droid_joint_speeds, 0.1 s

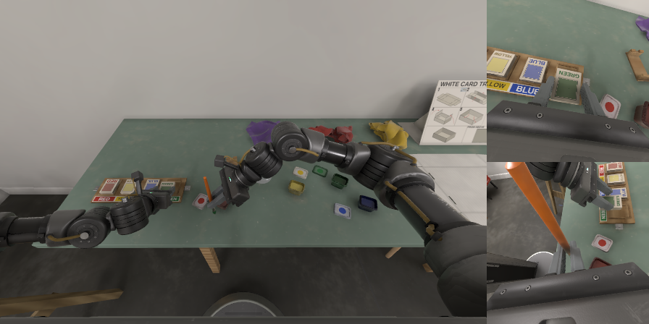R joints 68 16 -76 106 -59 -1 67, 409 95 151, -20 71 -68, 96 26 0, 10. L joints 56 58 -102 129 19 -71 -103, 504 289 74, 78 1 -62, -1 -100 -3, 51. Torso joints 768. Base. Head 0 48. Camera 130 0 642, 67 0 -74, 0 -100 0

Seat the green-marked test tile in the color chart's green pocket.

[0.00, 0.00, 0.00, -0.02, 0.00, 0.01, -0.02, 1.00, 0.21, -0.22, 0.12, -0.43, -1.16, 0.17, 0.98, 0.62, 0.002, 0.000, 0.000, 0.00, 0.00, 0.00]
